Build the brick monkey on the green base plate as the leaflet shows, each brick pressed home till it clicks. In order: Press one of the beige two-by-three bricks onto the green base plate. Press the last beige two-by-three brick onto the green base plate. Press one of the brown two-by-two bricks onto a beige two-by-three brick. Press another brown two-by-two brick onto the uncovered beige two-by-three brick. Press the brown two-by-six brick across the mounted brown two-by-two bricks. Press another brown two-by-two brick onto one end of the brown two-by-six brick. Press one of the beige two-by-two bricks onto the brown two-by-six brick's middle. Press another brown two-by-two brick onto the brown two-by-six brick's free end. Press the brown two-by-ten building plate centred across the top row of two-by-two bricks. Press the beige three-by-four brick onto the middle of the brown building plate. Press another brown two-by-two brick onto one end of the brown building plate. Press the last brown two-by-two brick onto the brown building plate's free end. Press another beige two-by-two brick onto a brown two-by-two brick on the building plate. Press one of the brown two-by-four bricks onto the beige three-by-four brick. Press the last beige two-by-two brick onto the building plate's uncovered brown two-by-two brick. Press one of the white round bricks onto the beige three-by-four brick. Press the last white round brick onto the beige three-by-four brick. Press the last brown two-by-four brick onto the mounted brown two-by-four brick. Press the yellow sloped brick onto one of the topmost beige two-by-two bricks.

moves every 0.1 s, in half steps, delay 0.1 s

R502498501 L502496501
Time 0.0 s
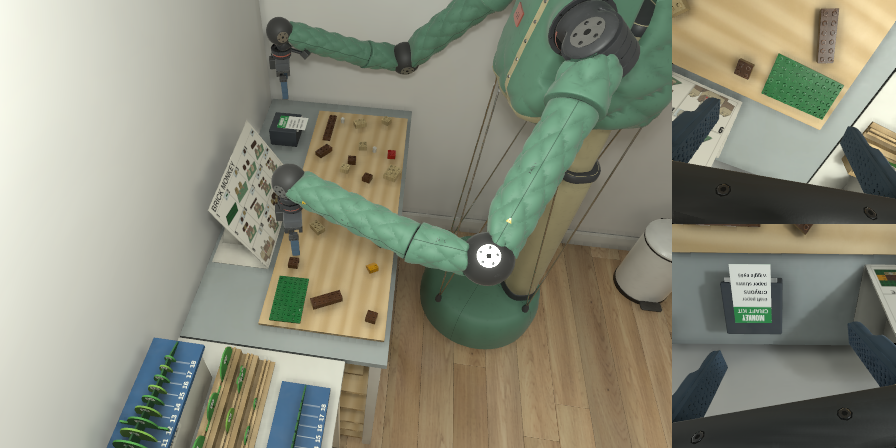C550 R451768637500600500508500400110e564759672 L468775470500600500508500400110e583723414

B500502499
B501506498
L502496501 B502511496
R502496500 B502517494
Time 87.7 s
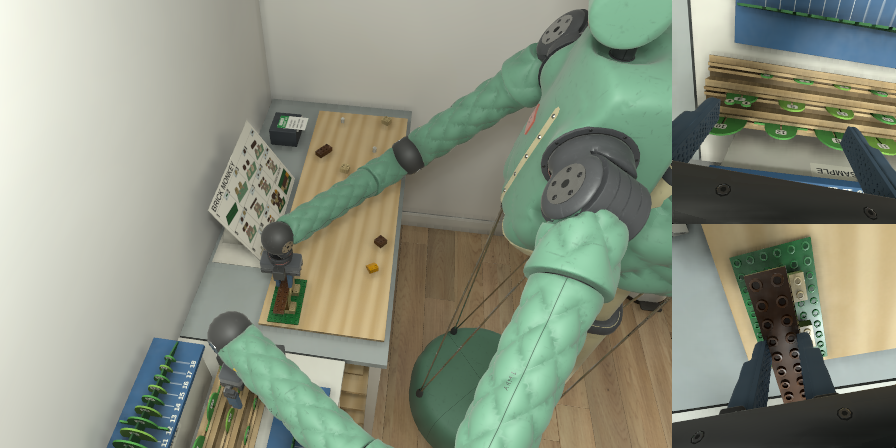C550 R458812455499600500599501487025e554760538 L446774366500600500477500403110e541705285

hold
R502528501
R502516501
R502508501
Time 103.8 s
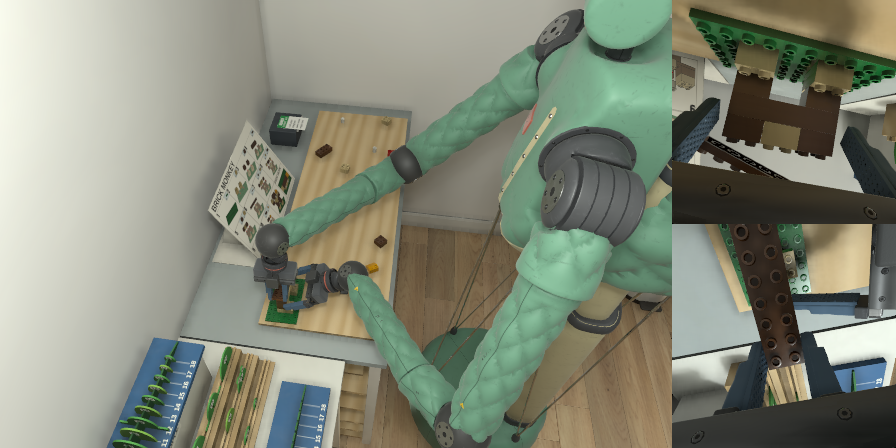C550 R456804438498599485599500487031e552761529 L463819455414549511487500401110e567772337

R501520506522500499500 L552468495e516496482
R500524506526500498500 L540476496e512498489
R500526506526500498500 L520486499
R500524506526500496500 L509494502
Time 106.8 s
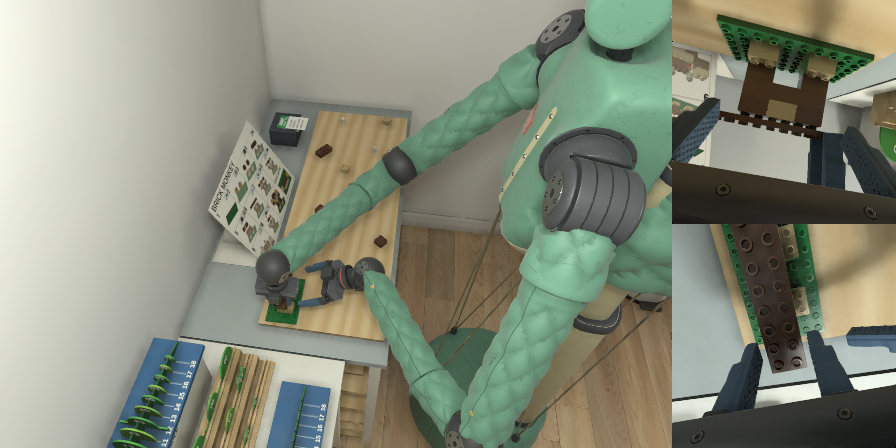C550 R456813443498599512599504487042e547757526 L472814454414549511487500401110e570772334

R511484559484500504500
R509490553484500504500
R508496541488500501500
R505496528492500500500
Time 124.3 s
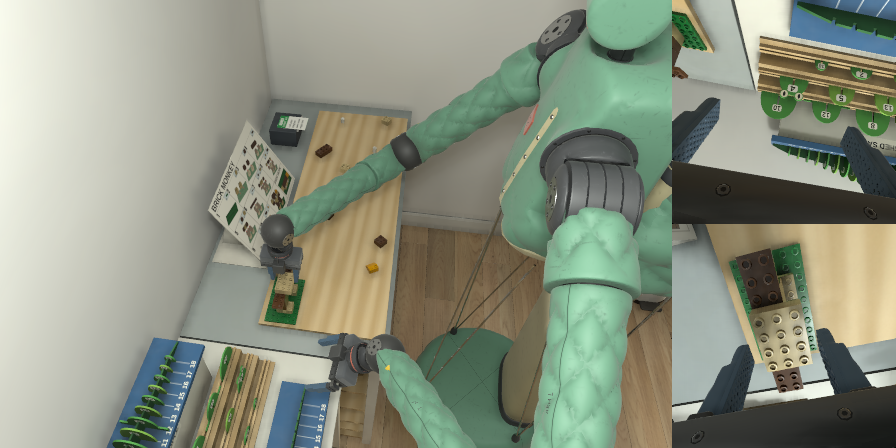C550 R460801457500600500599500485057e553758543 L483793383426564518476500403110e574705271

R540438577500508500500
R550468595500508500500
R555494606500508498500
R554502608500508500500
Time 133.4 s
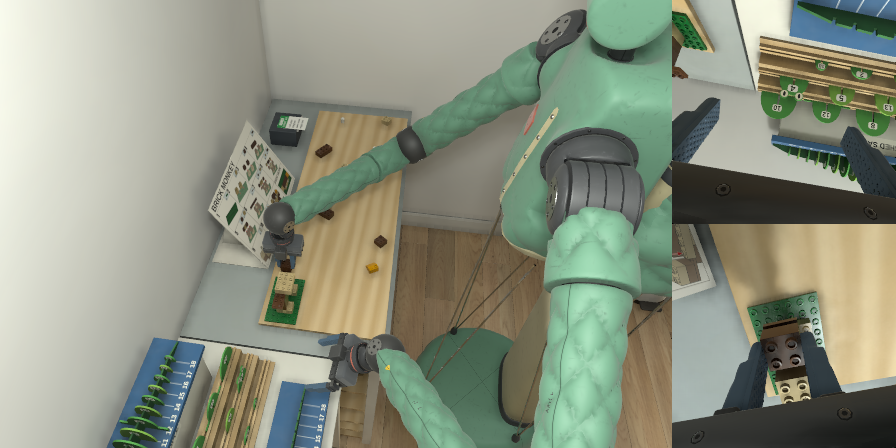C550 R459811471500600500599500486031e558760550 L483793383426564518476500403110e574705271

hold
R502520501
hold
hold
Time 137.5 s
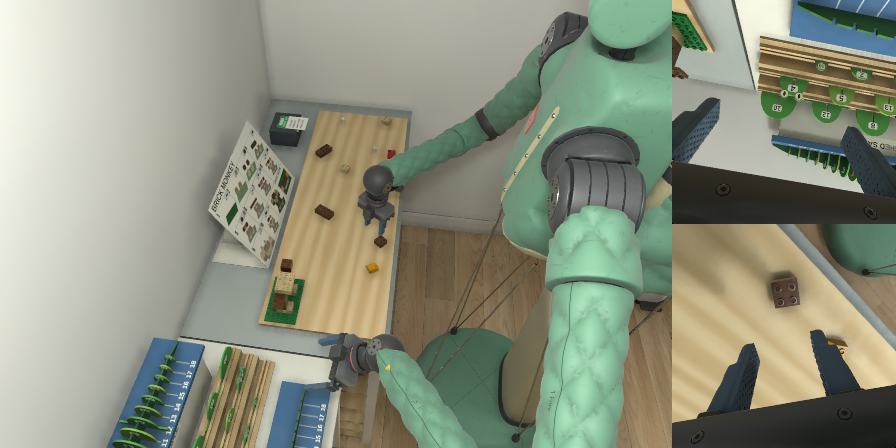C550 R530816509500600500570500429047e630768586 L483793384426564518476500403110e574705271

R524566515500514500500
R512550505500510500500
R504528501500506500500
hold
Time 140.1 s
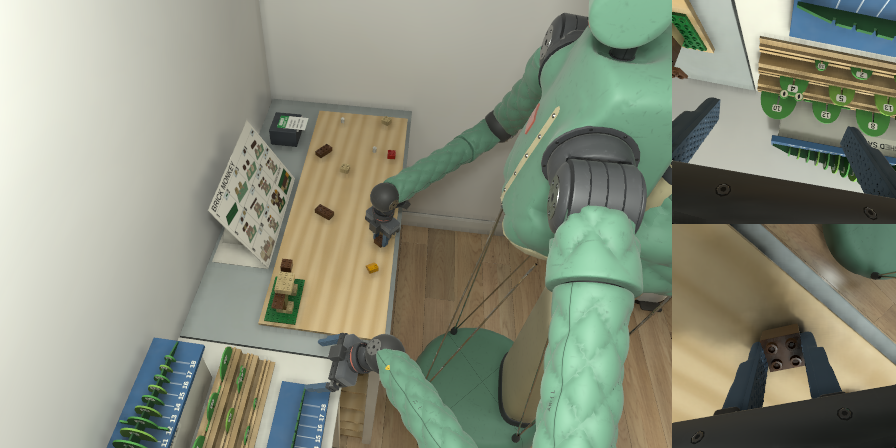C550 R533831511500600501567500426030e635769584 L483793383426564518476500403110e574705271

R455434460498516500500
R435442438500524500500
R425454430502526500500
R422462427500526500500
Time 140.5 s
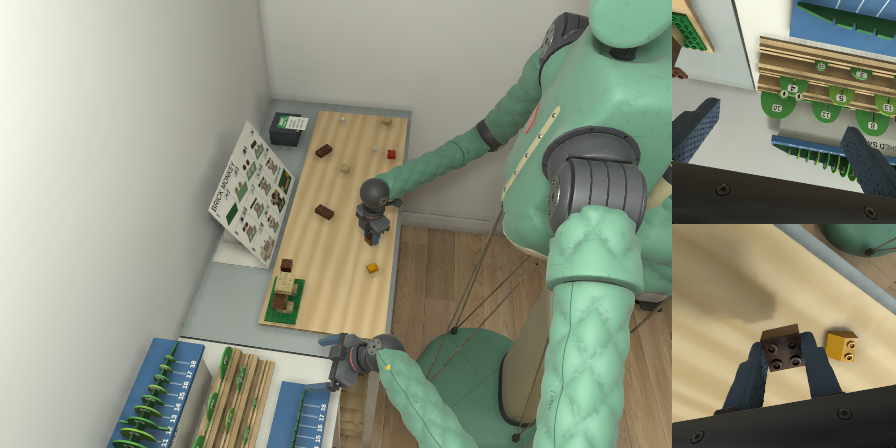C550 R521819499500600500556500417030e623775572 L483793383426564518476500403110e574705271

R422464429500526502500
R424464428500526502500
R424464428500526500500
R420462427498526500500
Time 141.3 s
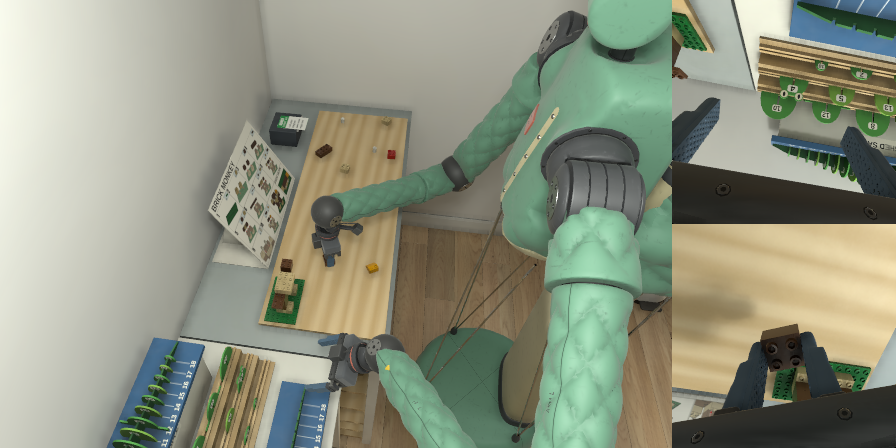C550 R487805469500600500521500402030e590781535 L483793383426564518476500403110e574705271

R422470427500526500500
R420474427500524502500
R420482425499526502500
R422490429499526502500
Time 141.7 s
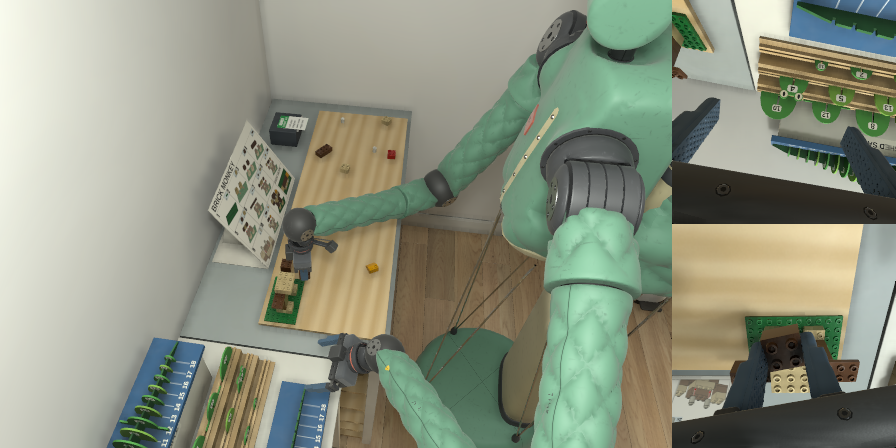C550 R469800453500600500502500400030e575776516 L483793383426564518476500403110e574705271

R425496430500524502500
R436504442500520502500
R455512460500516502500
R478518479499510502500
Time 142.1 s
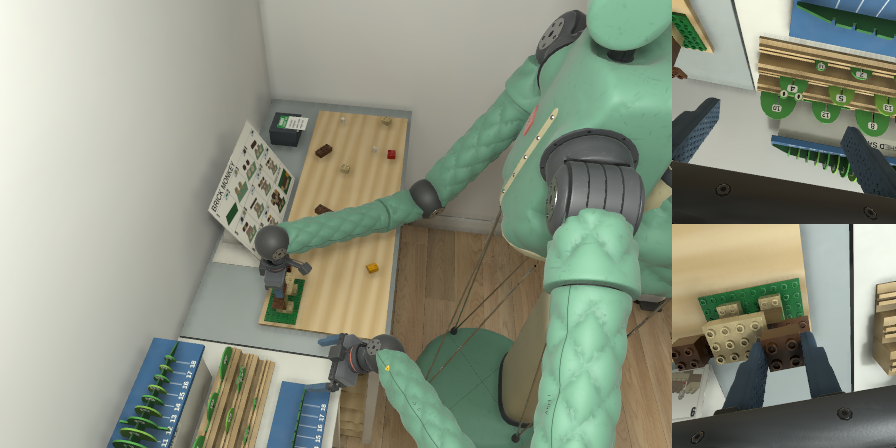C550 R455802441500600501487501401030e564770502 L483793383426564518476500403110e574705271

R494516493
R500512502
R503504503500500500500
hold
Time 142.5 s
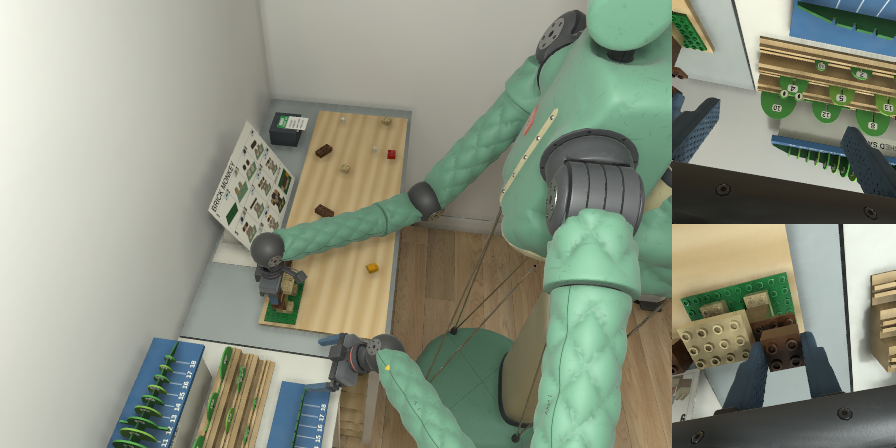C550 R454805440500600500485500401030e564770500 L483793384426564518476500403110e574705271

hold
R500512502
R501526504
R503526503
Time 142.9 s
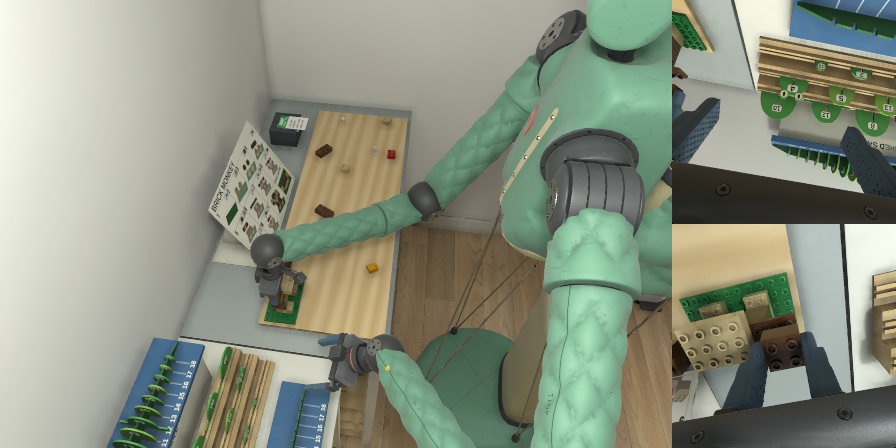C550 R454808440500600500485500401030e564770500 L483793383426564518476500403110e574705271

R502516501
R502508501
R502508501
R502512501
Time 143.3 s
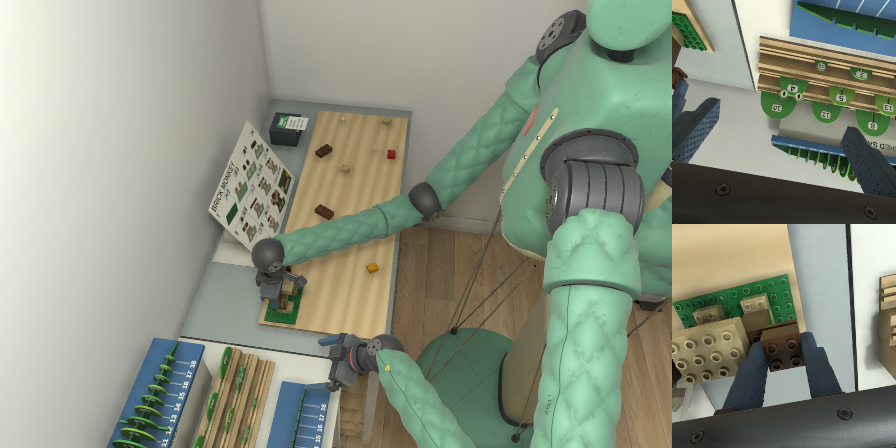C550 R454811440500600500485500401030e565771500 L483793383426564518476500403110e574705271

R502516501
R502518501
hold
hold
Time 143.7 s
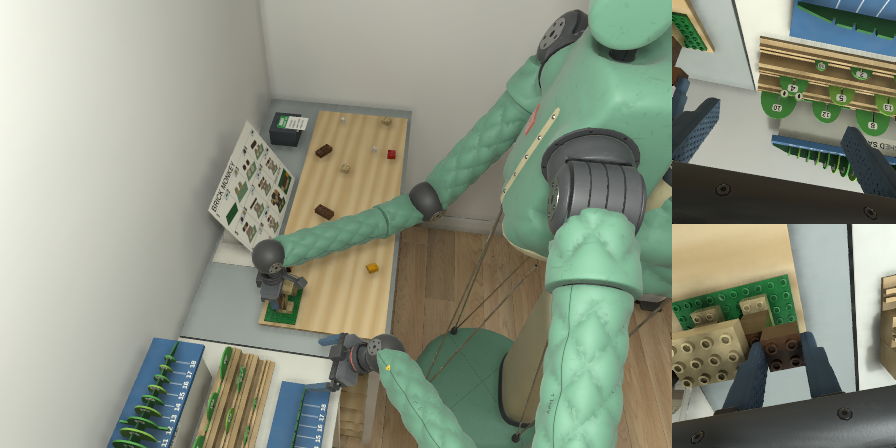C550 R454812440500600500485500401030e565771500 L483793384426564518476500403110e574705271

R502504501
R502498501500500500510
R502498501500500500507
hold
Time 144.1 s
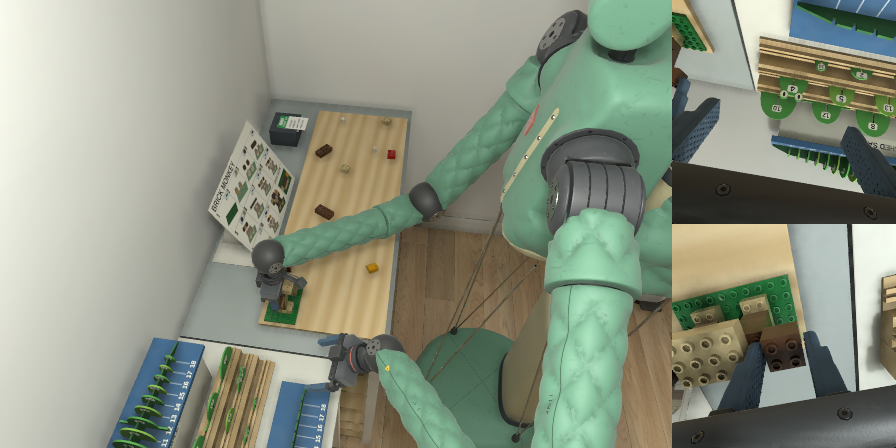C550 R454812440500600500485500401040e565771500 L482793383426564518476500403110e574705271

hold
R504488501
R505466503
R504440507500500500510
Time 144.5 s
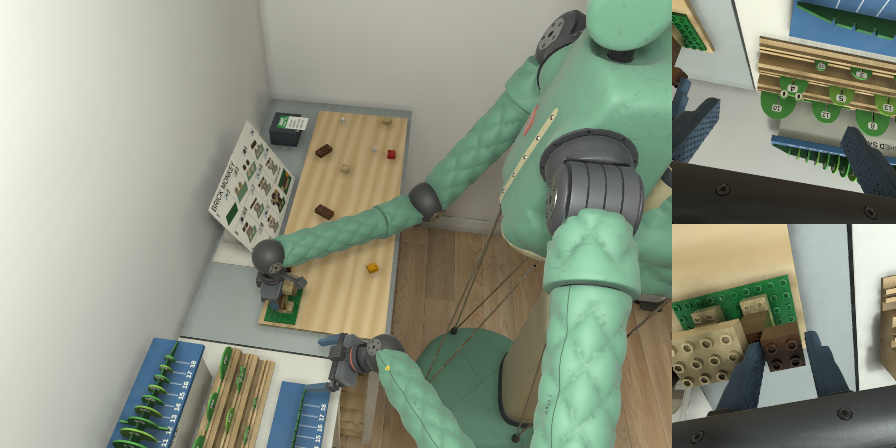C550 R454810440500600500485500401037e565771500 L483793383426564518476500403110e574705271

R508418525500502500500
R515414546
R525438576500504500500
R533466599
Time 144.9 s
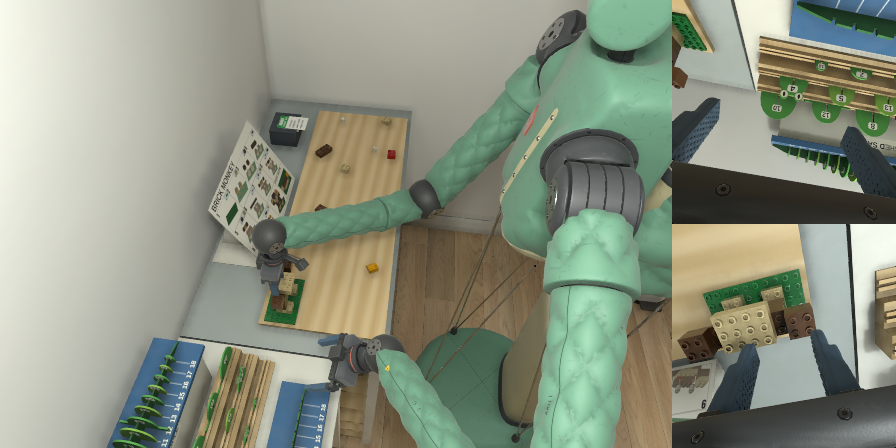C550 R457794449499600500484500401047e566772506 L483793383426564518476500403110e574705271

R536490611500504498500
R536500613e532518570
R536508611500504500500e534516572
R536510611500504500500
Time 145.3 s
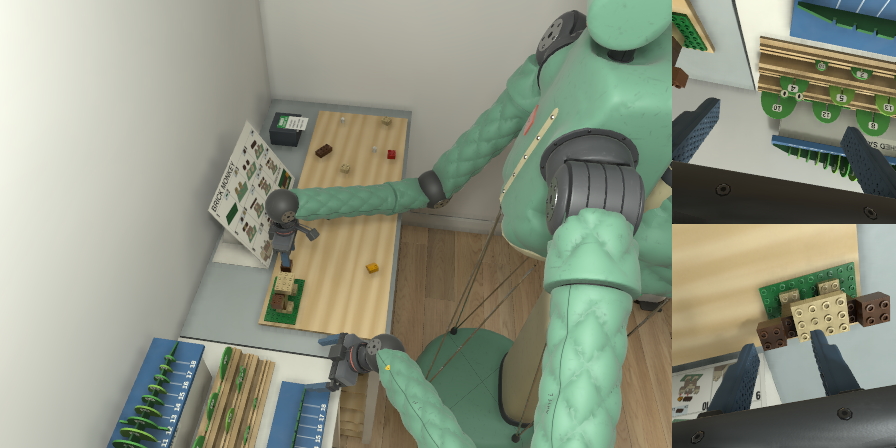C550 R464794471500600500481500402047e575776521 L483793384426564518476500403110e574705271

R536512611500504500500
R536514611500504500500
R537516608
R536514611502504500500
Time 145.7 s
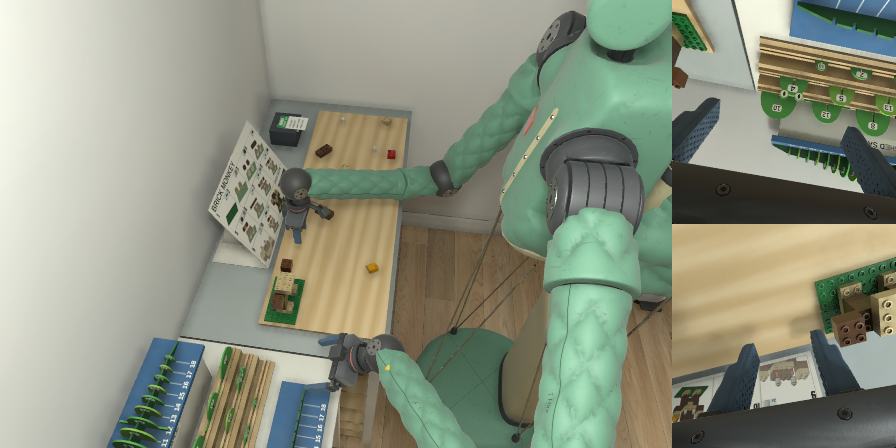C550 R471797494499600500479499402047e586779535 L483793383426564518476500403110e574705271

R536514613502504500500
R535512609500504500500
R536514611500504500500
R535514609500504500500
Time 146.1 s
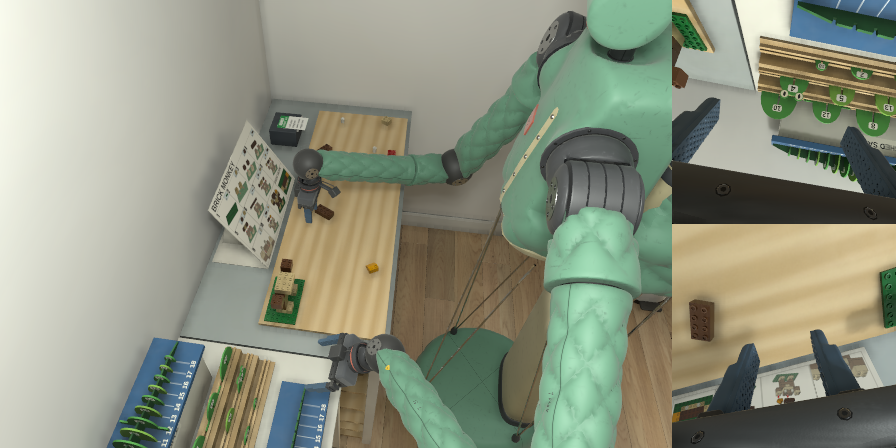C550 R479800517500600500476500403047e597780548 L483793384426564518476500403110e574705271

R535516609
R535514609500504500500
R536514611
R535514609500504500500
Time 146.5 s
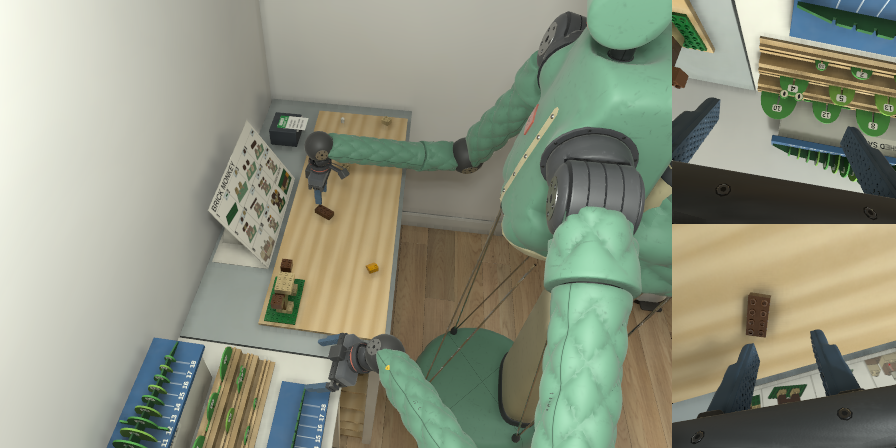C550 R486804540500600500474500404047e608778560 L483793384426564518476500403110e574705271

R536514611
R536514611500504500500
R535514607500504500500
R535514607
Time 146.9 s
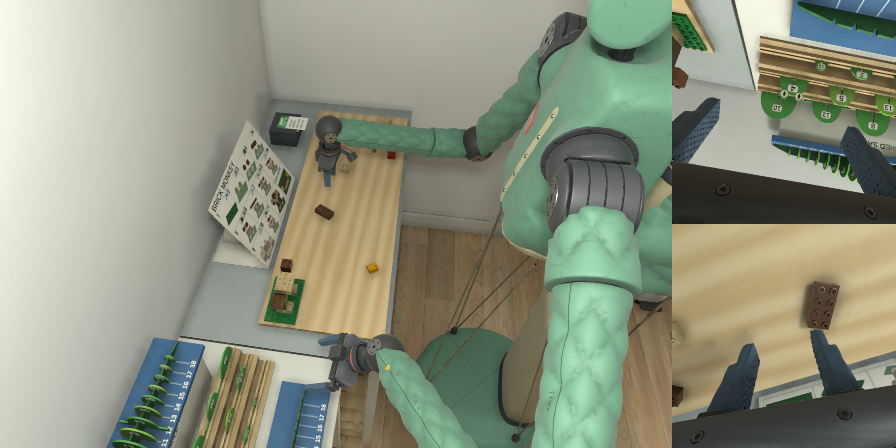C550 R493807562500600499471499404047e617775571 L483793384426564518476500403110e574705271

R536514611502504500500
R536514611
R535520607500504500500
R532526605500504500500
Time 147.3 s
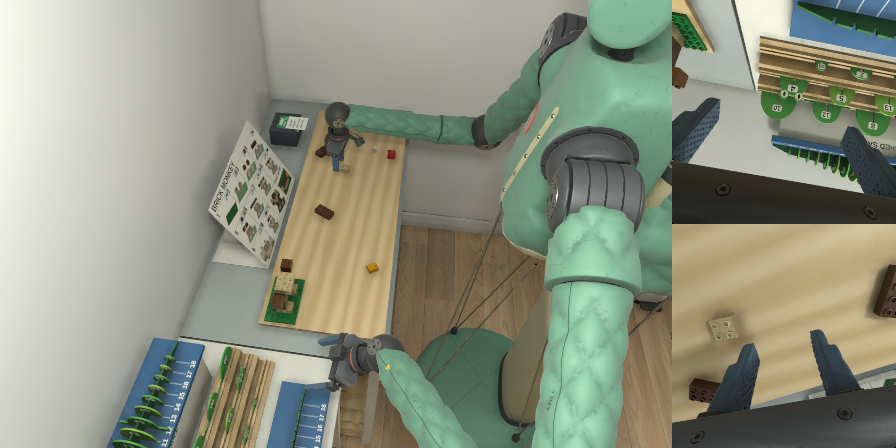C550 R500811585500600500469500405047e626771580 L483793384426564518476500403110e574705271

R529548592500504500500
R523566566
R514566538500502502500
R506552515
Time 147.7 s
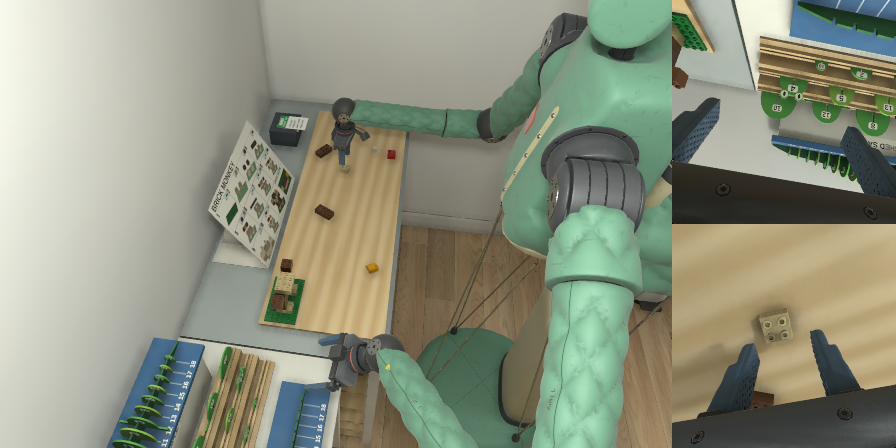C550 R505823600500600500467500406047e630769584 L483793384426564518476500403110e574705271

R503530503502502500500
hold
hold
hold
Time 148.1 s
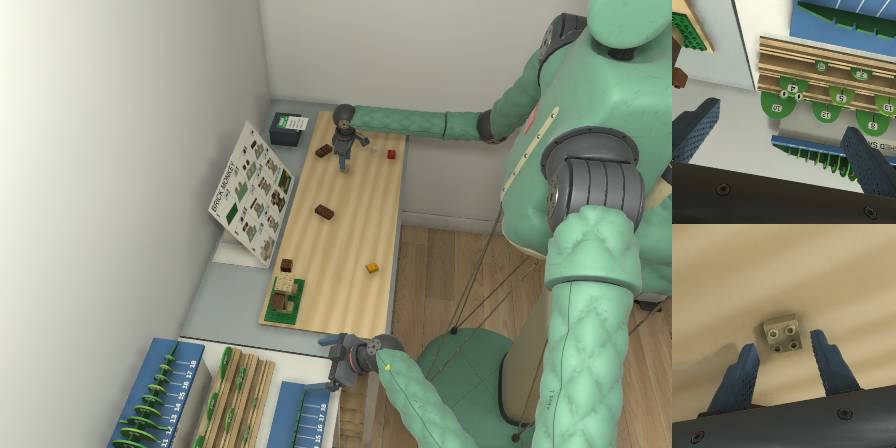C550 R505827600500600500466500406047e630770583 L483793383426564518476500403110e574705271

R502514501
R502528501
R502534501
R502528501
R502516500
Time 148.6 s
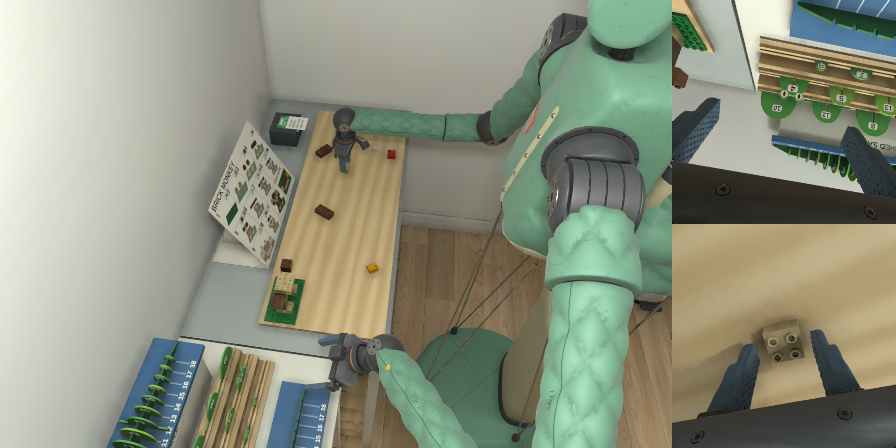C550 R505832600500600500466501406047e629771581 L483793384426564518476500403110e574705271

R502504500
hold
R502498501498500500460
R502498501498500500460
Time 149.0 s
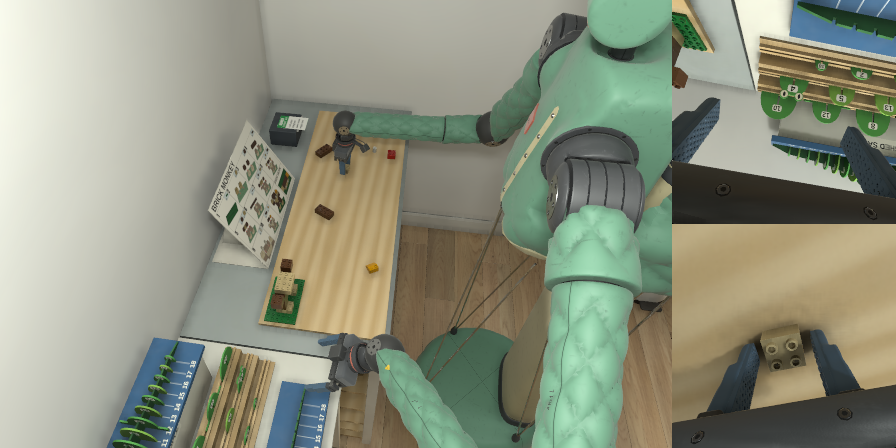C550 R505834600500600500466500406047e629771581 L483793383426564518476500403110e574705271

R502498501500500500460
R502498500500500502462
hold
R502498501500500500500
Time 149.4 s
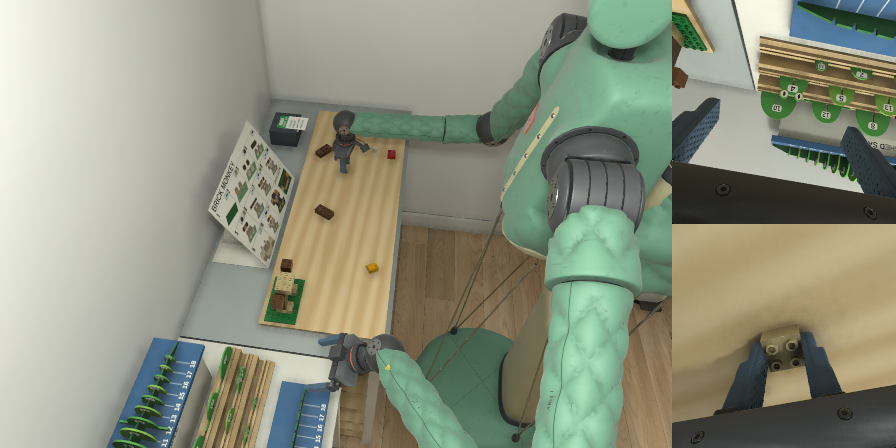C550 R505834600500600500466500406030e630771581 L483793384426564518476500403110e574705271

R500484498
R498458492
R490440469
R480438435500498500500
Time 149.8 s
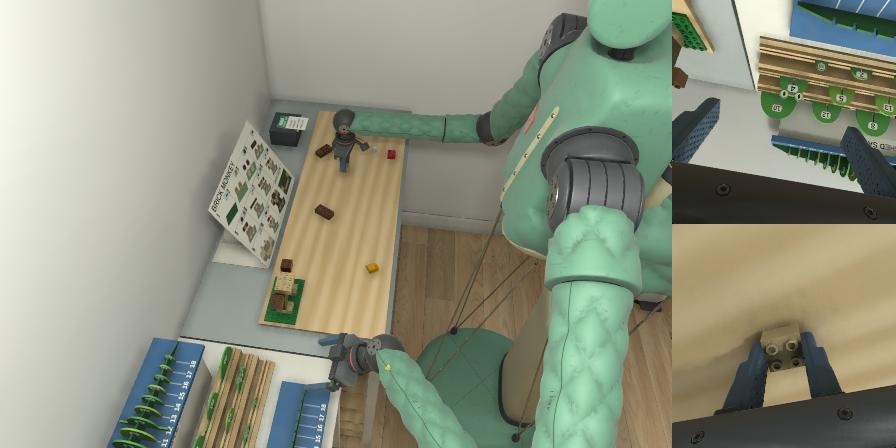C550 R504829598500600500466500406030e629770582 L483793384426564518476500403110e574705271

R471450408500496500500
R466462397500494500500
R463470394
R462474390498494500500
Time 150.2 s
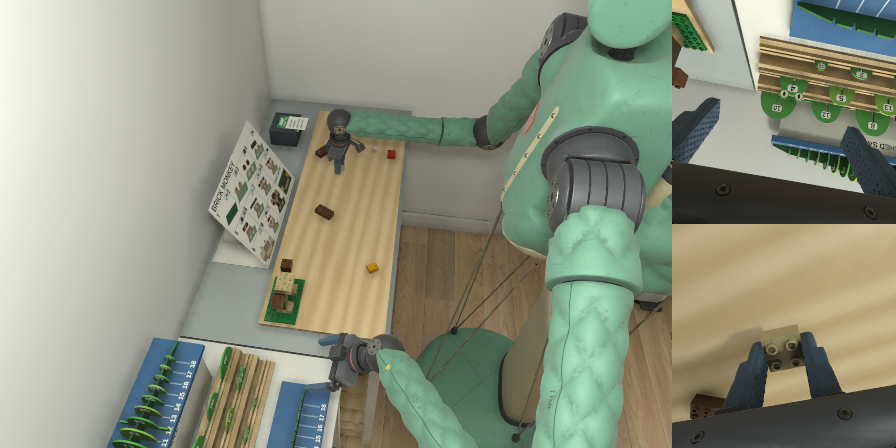C550 R498819580500600501469501405030e623774575 L483793383426564518476500403110e574705271

R463472392498494500500
R466472397
R465472393500496500500
R465472393500494500500
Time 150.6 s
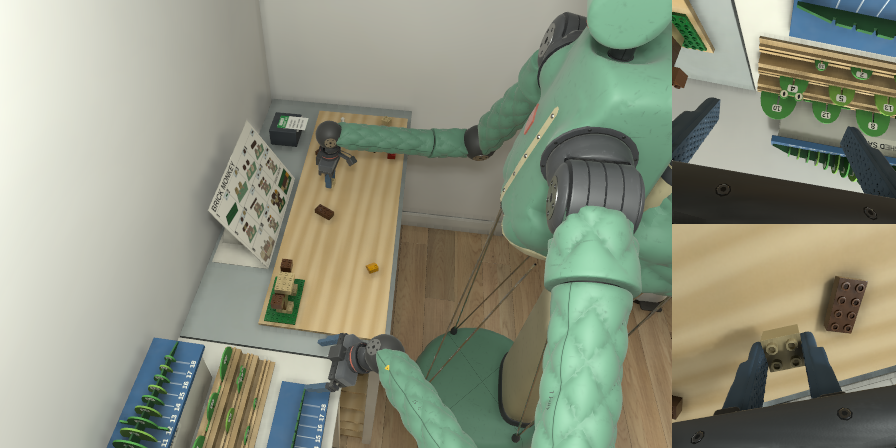C550 R489814557500600500472500404030e613777566 L483793384426564518476500403110e574705271

R465472393
R463472392498496500500
R465472393498494500500
R465472393500494500500
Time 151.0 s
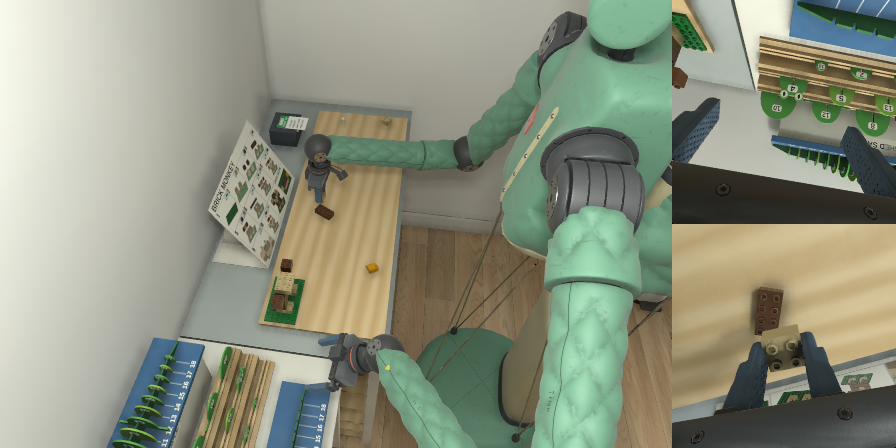C550 R481809534500600500475500403030e602779555 L483793383426564518476500403110e574705271

R466472395500496500500
R465472391498494500500
R465474393
R463476392500496500500
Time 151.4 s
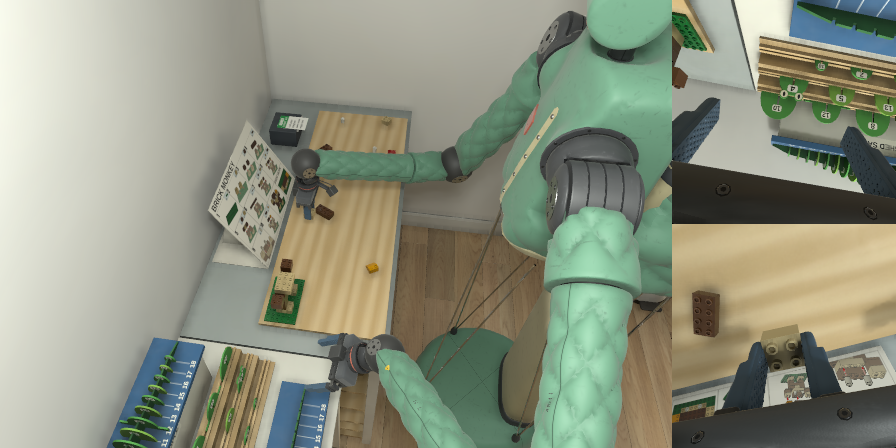C550 R473803512500600500479500402030e590779543 L483793383426564518476500403110e574705271

R465480391500494500500
R465484391
R465490393499496502500
R466496397500494502500
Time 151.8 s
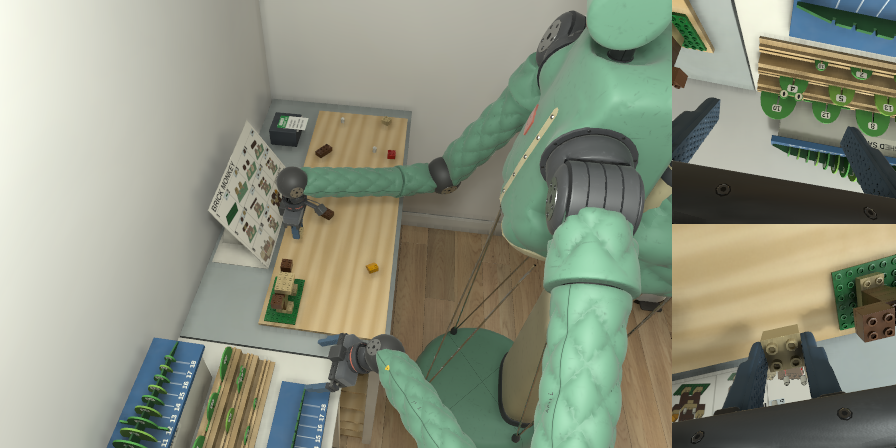C550 R465800489500600500482500402030e579777529 L483793383426564518476500403110e574705271

R472504412
R480512437
R491518465498498500500
R497518488
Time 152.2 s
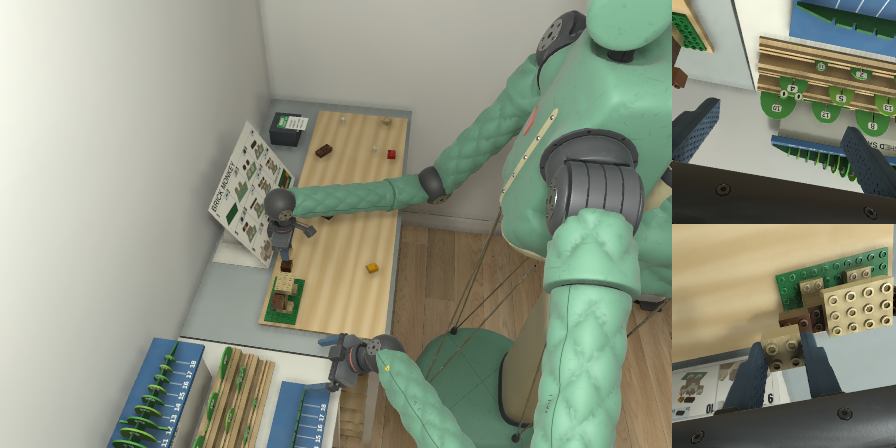C550 R459802472500600501485501401030e573776520 L483793383426564518476500403110e574705271

R500510500
hold
hold
hold
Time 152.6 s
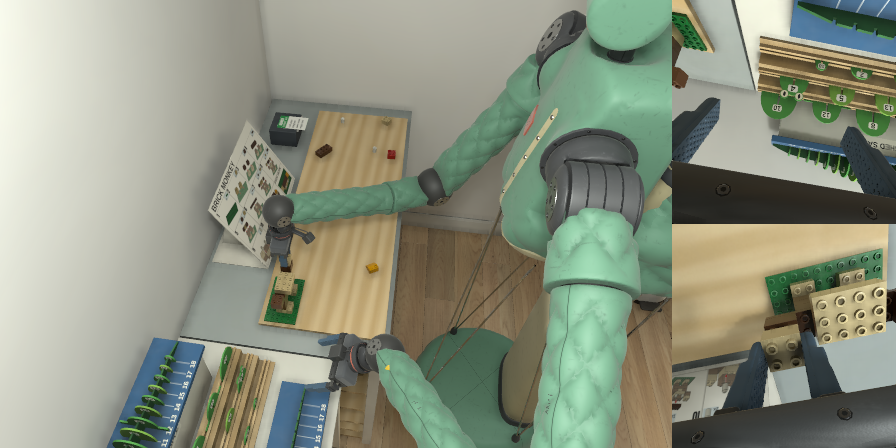C550 R459804472500600500485500401030e573776520 L483793384426564518476500403110e574705271

R502500501
R503504503
R505506503
R504506501
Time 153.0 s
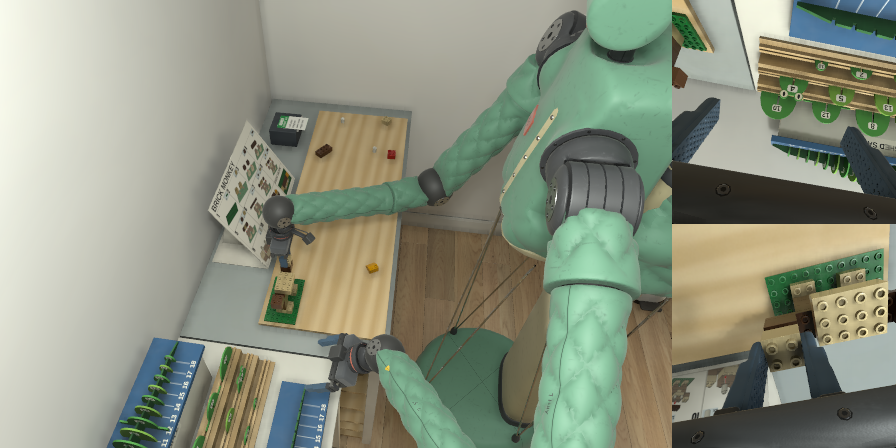C550 R459806472500600500485500401030e574776520 L483793383426564518476500403110e574705271

R502512501
R502518501
R502518501
hold
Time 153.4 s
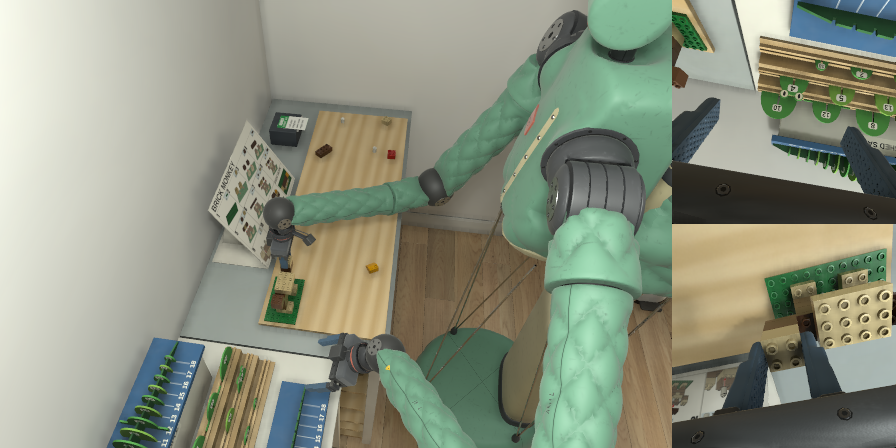C550 R459807472500600500485500401030e574776520 L483793383426564518476500403110e574705271

hold
R502506501
R502498501500500500511
hold
